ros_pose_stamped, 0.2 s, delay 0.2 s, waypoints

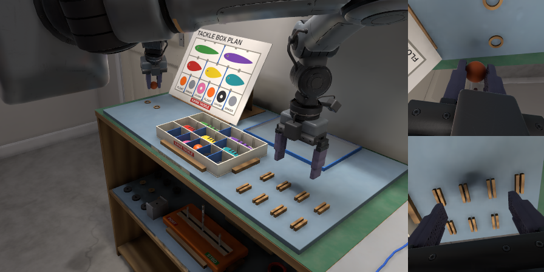R 447 -297 97, 0 0 -100, 1 -100 0, 93. L 505 447 87, 14 35 -93, -93 37 -1, 30. Base. Camera -153 -692 510, 56 70 -45, 78 -62 1
right_pose: {position: {x: 0.4472, y: -0.2970, z: 0.0971}, orientation: {x: -1.000, y: -0.004, z: 0.000, w: 0.002}}
right_gripper: {position: 0.0925}
left_pose: {position: {x: 0.5048, y: 0.4475, z: 0.0872}, orientation: {x: -0.553, y: 0.811, z: 0.106, w: 0.161}}
left_gripper: {position: 0.0297}
base: {forward: 0.0000, left: 0.0000, turn_left: 0.000}

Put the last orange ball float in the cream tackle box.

right_pose: {position: {x: 0.4472, y: -0.2971, z: 0.0974}, orientation: {x: -1.000, y: 0.003, z: -0.001, w: 0.000}}
left_pose: {position: {x: 0.4681, y: 0.3597, z: 0.0932}, orientation: {x: -0.577, y: 0.800, z: 0.097, w: 0.134}}
left_gripper: {position: 0.0004}
base: {forward: -0.0003, left: -0.0003, turn_left: 0.000}
